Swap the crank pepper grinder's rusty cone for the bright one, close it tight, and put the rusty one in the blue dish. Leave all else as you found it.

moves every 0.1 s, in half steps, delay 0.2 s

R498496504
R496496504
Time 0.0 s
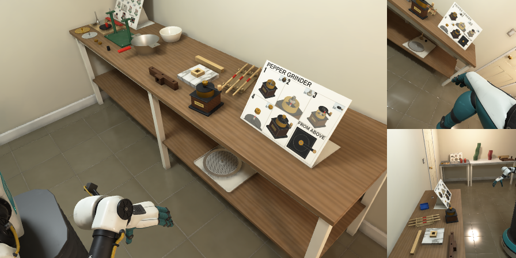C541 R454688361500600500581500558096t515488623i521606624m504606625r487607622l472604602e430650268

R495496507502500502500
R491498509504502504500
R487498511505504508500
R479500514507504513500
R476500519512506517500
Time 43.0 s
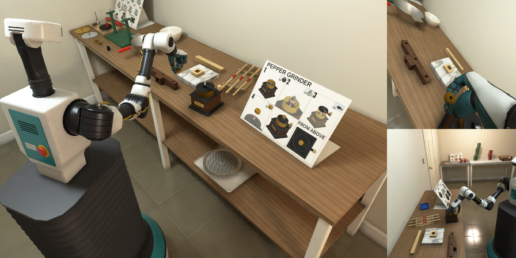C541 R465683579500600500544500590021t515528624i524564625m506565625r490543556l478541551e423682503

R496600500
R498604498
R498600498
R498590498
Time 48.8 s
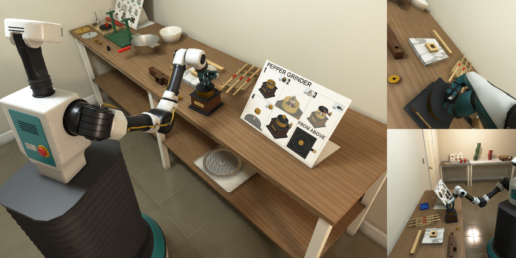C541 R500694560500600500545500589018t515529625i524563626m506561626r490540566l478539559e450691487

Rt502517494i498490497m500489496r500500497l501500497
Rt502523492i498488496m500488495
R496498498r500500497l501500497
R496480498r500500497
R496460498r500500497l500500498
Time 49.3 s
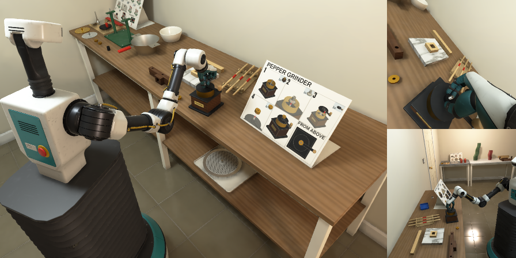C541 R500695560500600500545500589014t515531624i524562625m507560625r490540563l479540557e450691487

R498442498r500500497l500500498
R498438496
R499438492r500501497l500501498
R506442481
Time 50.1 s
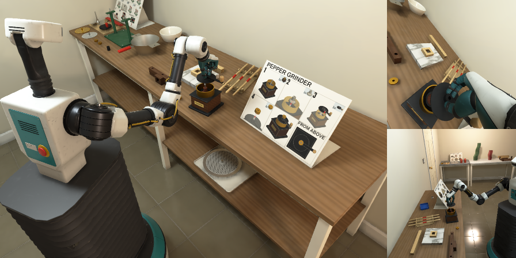C541 R502679556500600500545500589014t515531624i524562625m507560626r490541557l479541552e454683489

R548512403t503522493r500502499
R545530411
R532562436
R516590464
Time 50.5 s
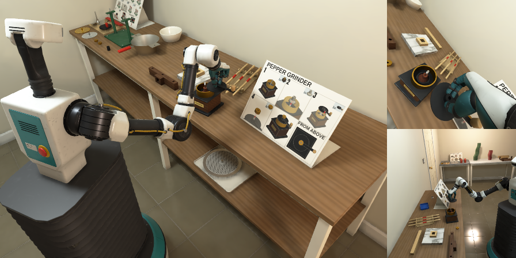C541 R515680534501600500546500589014t515531624i524562625m507560626r490542556l478542551e468687471

R503606488
R498608496
R498604500
R498596498
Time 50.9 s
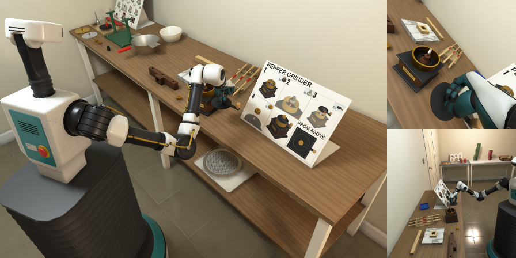C541 R518699527500600500546500589014t515531625i524562625m507560626r490543556l478542551e472695452

R498576498
R496554498
R496534500
R498520500
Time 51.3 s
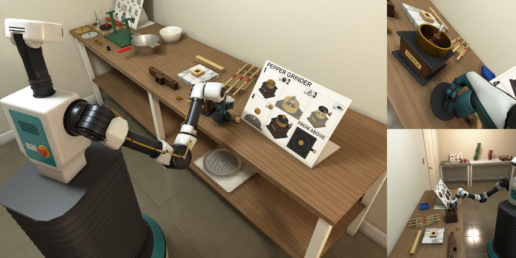C541 R518718527500600500546500589014t515531625i524562625m507560626r490543556l478542551e467703446

R498508498
hold
hold
hold
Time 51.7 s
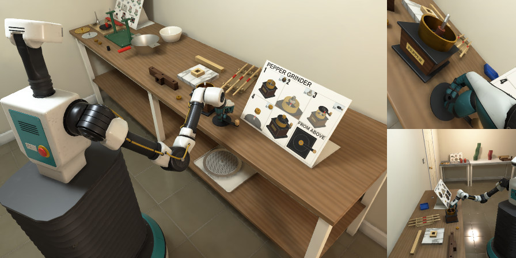C541 R518723527500600500546500589014t515531625i524562625m507560626r490543556l478542551e465705445

Rt502511497i499494499m499494498
R498494500t499500500i500499500m500499500
Rt500498500i500502500m500502500
R498490500t500496500i500504500m500504500
R498468498t500493499i500509499m500510499r500499502l500499502
R498444498i500506500r500497503l500499504
R498426498t500497500m500505500r500498506l500499503
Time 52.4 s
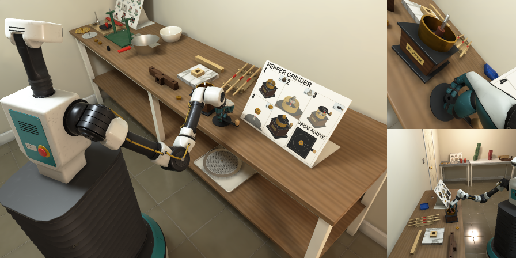C541 R518722527500600500546500589022t515527625i524565626m507563626r490543556l478541551e466704445

R498420500r500499504l501498503
R496418500t500501500l501498503
R496416500r500500502l501499503
R496414502r500500502
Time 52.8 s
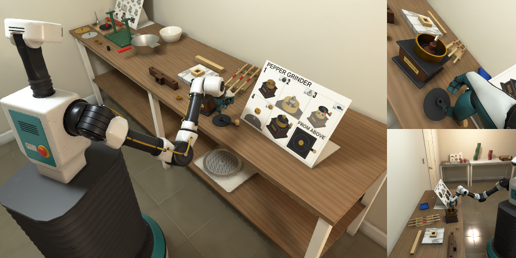C541 R518708527501600500546500589032t515523625i524570626m507570626r490540562l478539556e469700447

R495412507r500500502l500500502
R487424515r500500502
R482438524500502500500r500500502
R483460526500514500500
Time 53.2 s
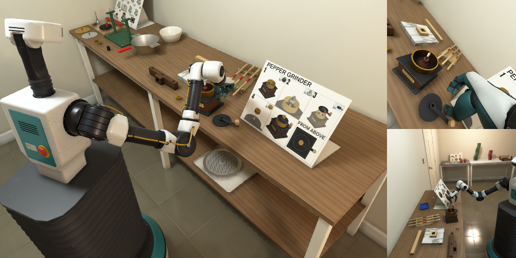C541 R518693528500600500546500589031t515523624i524570626m507570626r490540564l479539558e473694454

R484474524500526500500
R484482522500534500500
R484486522500538500500
R484490524500540500500
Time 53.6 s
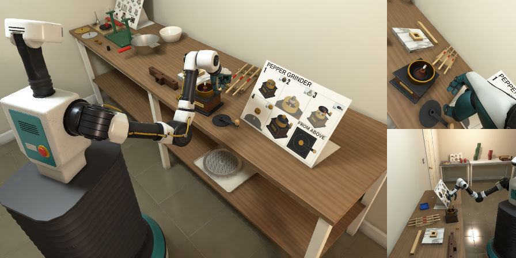C541 R515684533500600500556500583031t515524624i524570626m507570626r490540566l478538559e469691466

R483492526500538498500
R483492526500538498500
R482494524498538500500
R482496524498538500500
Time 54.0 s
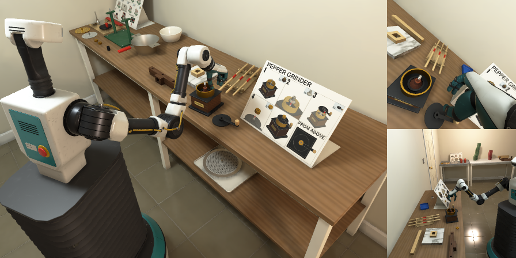C541 R512682539500600501577499564031t515524624i524570626m507570626r490540566l478538559e460691478

R483498526500538498500
R483498526500538498500
R483496526500538498500
R482496524500538500500
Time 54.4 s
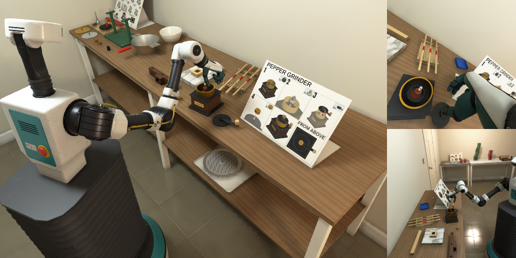C541 R509682544500600500591500541031t515524624i524570626m507570626r490540566l478538559e451688488

R482496524500538500500
R484496524500538500500
R483498526500538498500
R483498526500538498500
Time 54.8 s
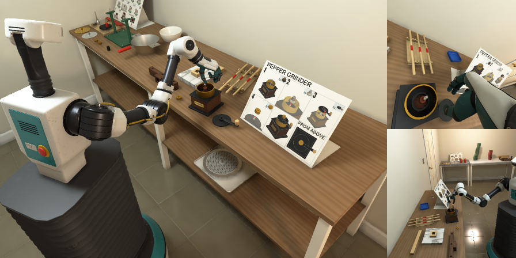C541 R506682549500600500599500515031t515524624i524570626m507570626r490540566l478538559e444684495

R483496526500538500500
R484496526500538500500
R484498524500538500500
R484498524500538500500
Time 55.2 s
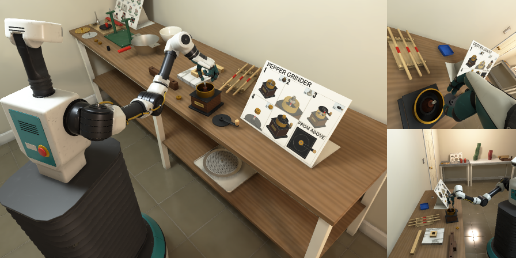C541 R503682555500600500599500487031t515524624i524570626m507570626r490540566l478538559e440677501

R484496522500536500500
R489496513500522500500
R492496505500508500500
hold
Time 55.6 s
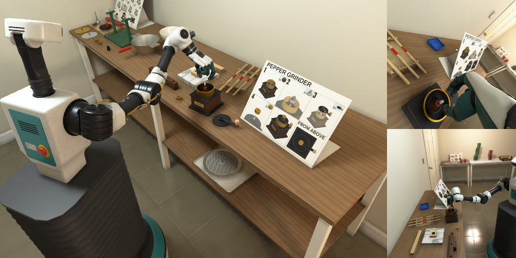C541 R500683560500600499593500462031t515524624i524570626m507570626r490540566l478538559e438666505

hold
hold
R496516498
R496538498
R496554498
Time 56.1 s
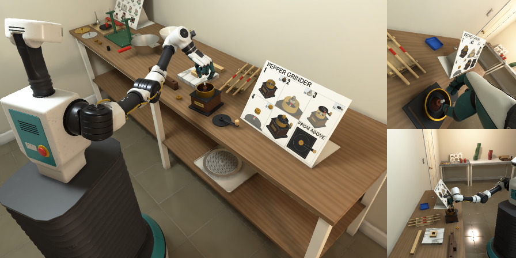C541 R500683560500600499592500461031t515524624i524570626m507570626r490540566l478538559e438664506

R498552498
R498548498
R498540498
R496528498
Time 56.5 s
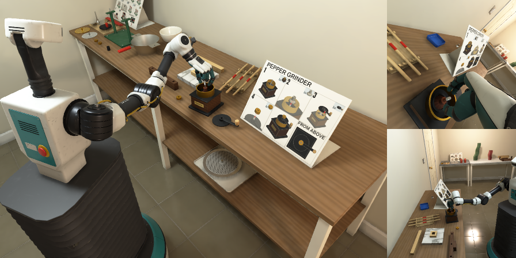C541 R500692560500600499592500461031t515524624i524570626m507570626r490540566l478538559e437670505

R496516498
R498506498
hold
hold
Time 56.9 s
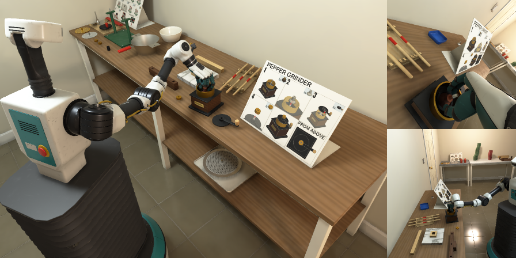C541 R500699560500600499592500461031t515524624i524570626m507569625r490540566l478538559e437673504

hold
Rt500505500i500494500m500496500
hold
Ri500494500m500496500
Rt500504500i500494500m500495500
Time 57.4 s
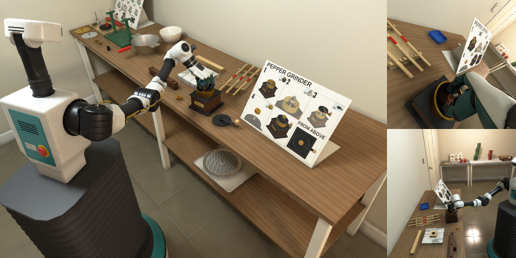C541 R500700560500600499592499461030t515524624i524570626m506567625r490540566l478538559e437674503

Rt500504500i500494500
Rt500504500i499494500m500495500
Rt500504500i499494500m500495500
Rt500499500i500498499m500495500
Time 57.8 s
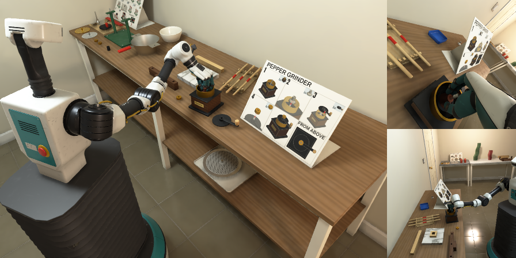C541 R500700560500600499592500461015t515530624i524560626m507561625r490540566l478538559e437674503

Rt500504499i500497499m500499499
Rt501509497i499496498m500498498r500500498l501501498
Rt501510497r500500497
Rr500500497l501501497
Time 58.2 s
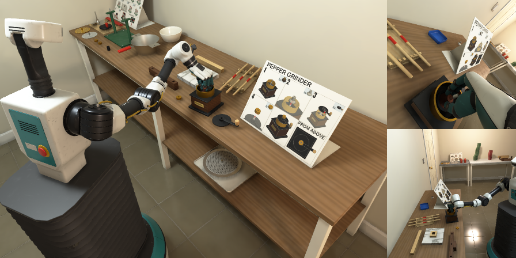C541 R500700560500600499592500461012t515530625i524558626m507557626r490540566l478538559e437674503

R496482498i499495499m499497499r500500497
R496460498r500500497l500500498
R498438498i499494498m500496498r500500497l500500498
R498430498
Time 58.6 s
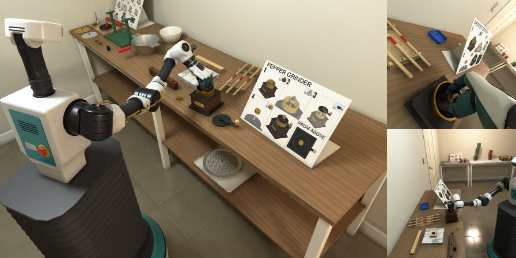C541 R500698560500600499592500461010t515533624i524558626m506558625r490540562l479540556e437674503

R498428498t501509498i499494498m500495498r500501497l500501498
R498428496t501510497l500501498
R508446479500496500500t501511497i498494498r500501498l500501498
R525476453500490500500r500501498l500501498
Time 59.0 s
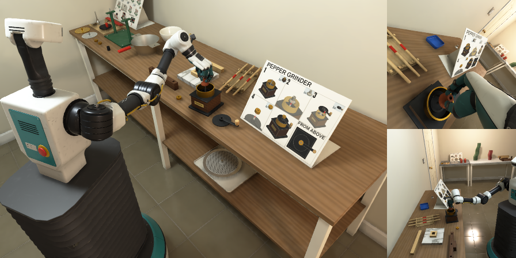C541 R500685560500600499592500461010t515532624i524557626m506558625r490541559l479540553e438667505

R541508430500486500500
R548522421500484500500i499493498r499501499
R546526419500484500500
R544528421500482500500
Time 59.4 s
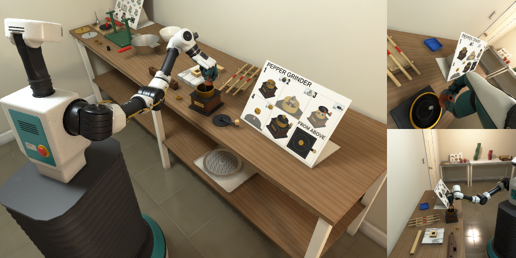C541 R505681552500600500594500467010t515532624i524557626m506558625r490542556l478541551e441672502

R544528421500482500500
R544528421500482500500
R546528421500484500500
R546528421500484500500
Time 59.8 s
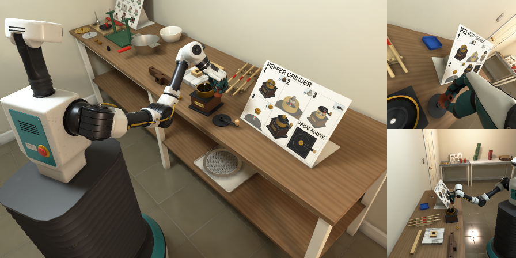C541 R516689534500600500598500480009t515533624i524557626m506558625r490542556l478542551e450686491

R544526421500484500500
R544528421500482498500
R546528421500482498500
R546528421500482500500
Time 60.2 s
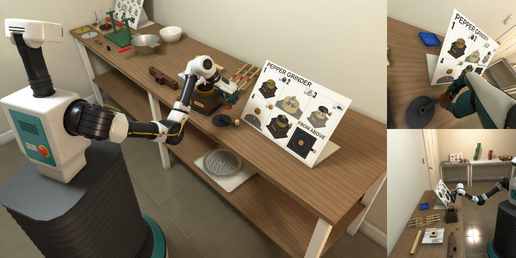C541 R526696518500600500600500492009t515533624i524557626m506558625r490542556l478542551e460695474

R546526421500486500500
R545526423500490500500
R540538434
R527560451
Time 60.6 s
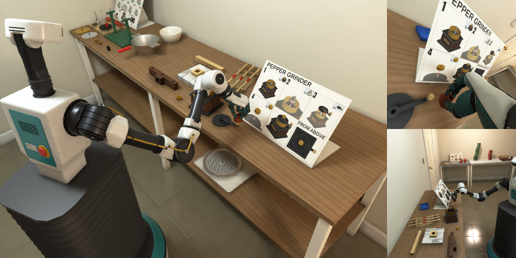C541 R536702502500600500600500504009t515533624i524557626m506558625r490542556l478542551e471698449

R513570473
R505562487
R500544496
R498528500
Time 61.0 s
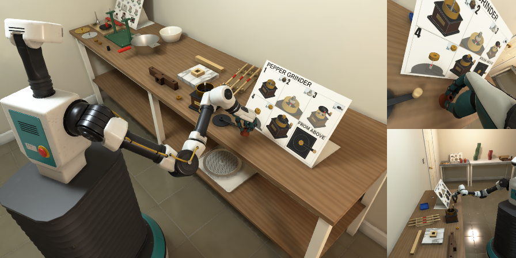C541 R542715494500600500600500505009t515533624i524557626m506558625r490542556l478542551e475697431

R498512498
R496502498
R496498498
hold
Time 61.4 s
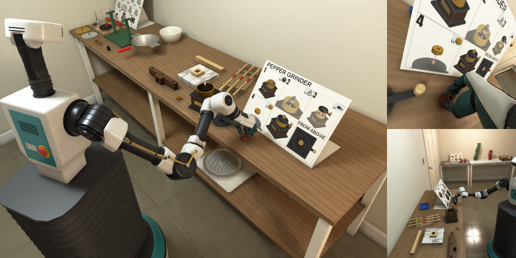C541 R542721493500600500600500505009t515532624i524557626m506558625r490542556l478542551e472699430

R498496500
Rt501508498i498495498m500496498r500501500
Rt500503499i499498499m500499499
R498494500t500499500i500501500m500501500r500499500
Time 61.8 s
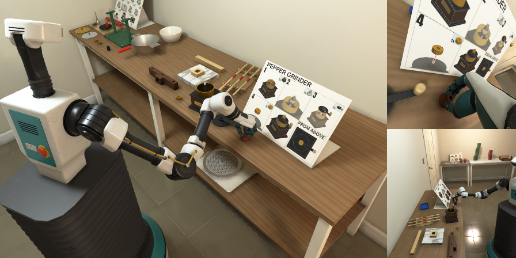C541 R542721493500600500600500505009t515532624i524557626m506558625r490542556l478542551e472699430

Rt500497500i500503500m500503500r500499500
R498490498t500496500i500505500m500505500
R498476498t500486500i501518499m500515500r500500503l500500503
R498462498t500491500i500514499m500513500r500499504l500499503
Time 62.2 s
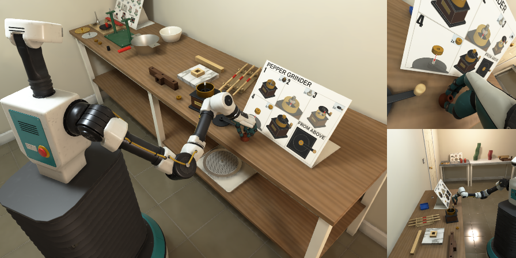C541 R542721494500600500600500505015t515530624i524559626m506560625r490542556l478542551e472699430

R498452500t500495500m500508500r500499507l501498506
R498450500500498500500i499501500l501499503
R500436502500490500500r500500504l500500503
R505422506500482500500l500500502
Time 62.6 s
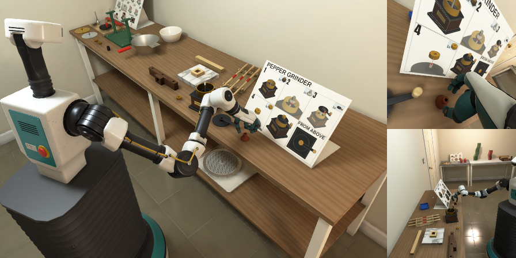C541 R542714494500600500600500505038t515520624i524574625m506573625r490540562l478540556e474697430

R511408509500476500500r500500502
R513404513500470500500
R514400515500466500500l501500501
R513400513500464500500
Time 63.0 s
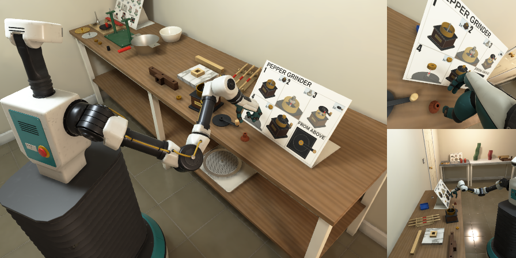C541 R544701495500600500599500516038t515520624i524573625m506573625r490541565l478540558e479690431

R513400513500464500500l500499501
R513400513502466500500
R514400515502466500500
R514402515500464500500
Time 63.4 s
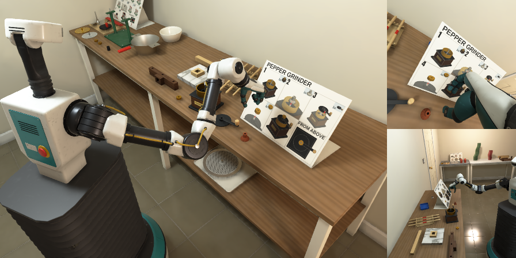C541 R547681498500600499592500539038t515520624i524573625m506573625r490541566l479539559e485681437

R513402513500464500500
R513402513500468498500
R513400513500476498500
R512402515500482498500
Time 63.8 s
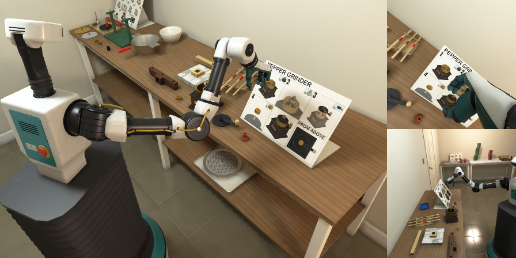C541 R550662501499600500579501561038t515520624i524573625m506573625r490540566l478539560e487669450

R509414511
R507428509
R504456504
hold
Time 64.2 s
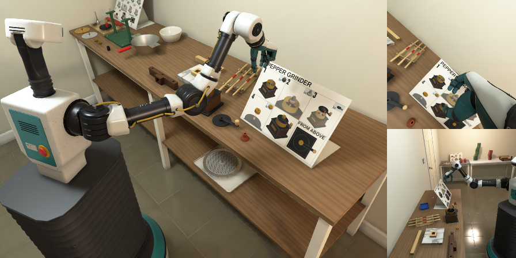C541 R554643504499600500570500571038t515520624i524573625m506573625r490540566l478539560e486650465

R498494498
hold
hold
hold
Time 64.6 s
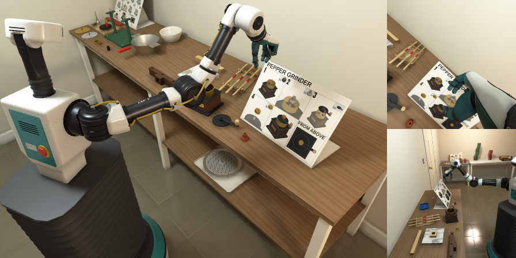C541 R555638504500600500570500571038t515520624i524573625m506573625r490540566l478539560e484643468

hold
hold
R496498498
hold
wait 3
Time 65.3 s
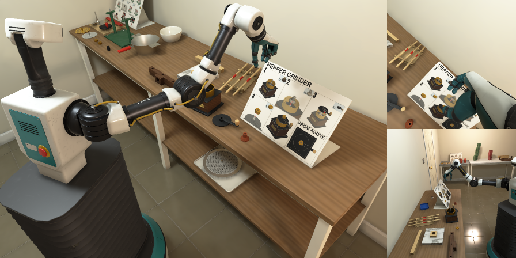C541 R554638505500600500570500571038t515520624i524573625m506573625r490540566l478539560e484644468

B499499501
B499498501
B498497502
B496495503
B495494505
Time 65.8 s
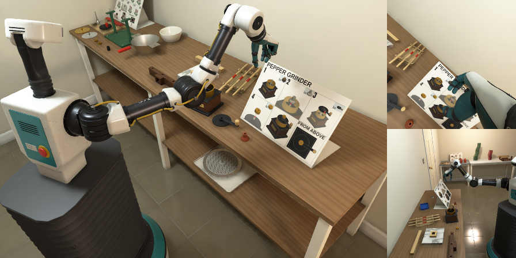C541 R555638504500600500570500571038t515520624i524573625m506573625r490540566l478539560e485644468

B494492506
B493491506
B492490507
R496496498 B491488508
